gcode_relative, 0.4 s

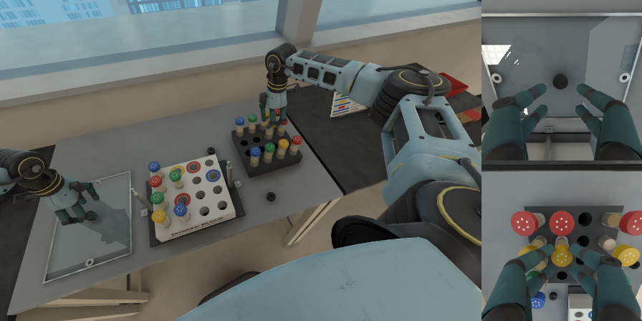R 544 -374 130, 0 0 -100, -99 13 0, 21, tips 18 -18 131, 19 19 131, -19 19 131, -19 -19 131. L 523 270 68, 0 0 -100, 99 -15 0, 43, tips 19 29 131, 19 -30 131, -19 -30 131, -19 30 131. Base. Camera 120 -34 610, 53 -27 -81, -45 -89 0

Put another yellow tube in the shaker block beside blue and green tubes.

T1 G91 G1 X-0.2 Y-0.1 Z-6.0 A0.0 B0.0 C0.0 S6.4
T1 M100 (thumb) 0.0 5.7 0.0
T1 M100 (index) 0.0 -5.3 0.0
T1 M100 (middle) 0.0 -5.4 0.0
T1 M100 (ring) 0.0 5.4 0.0
T2 G91 G1 X0.0 Y0.0 Z0.0 A0.0 B0.0 C0.0 S43.5
